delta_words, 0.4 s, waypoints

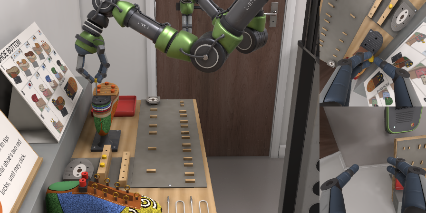R 109 468 1799, 0 100 0, -2 0 -100, 65, tips 0 -41 145, 12 41 147, -12 40 147. L -213 464 1253, 5 100 6, -86 7 -50, 4, tips 0 11 144, 12 -10 147, -12 -12 146. Base. Camera 710, -1 41 91, 100 1 0

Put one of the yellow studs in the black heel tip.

R right 0t500500500i500499500m500500500 L left 1 down 4 tipaway 1 tipright 1 close 3t500498499i500501500m500502499
